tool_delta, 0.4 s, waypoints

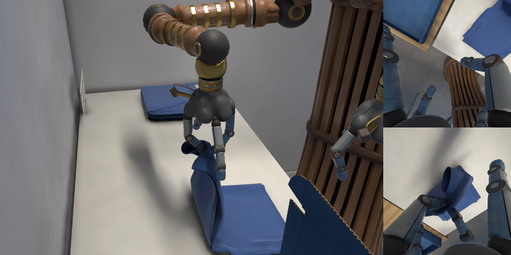R 50 529 823, 0 100 0, 97 0 24, 4, tips 0 -11 176, 129 0 171, -2 13 174, -115 0 177. L 400 481 654, 0 100 0, -100 0 1, 95, tips 0 57 179, 146 0 158, 0 -58 179, -146 0 157. Base. Camera 740, 0 49 87, 100 -1 0

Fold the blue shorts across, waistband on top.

R500502500500500500496t500524483i500500500m501469476r500500500 L500500500500500500501i499500500m500500500r500500499 B500500500
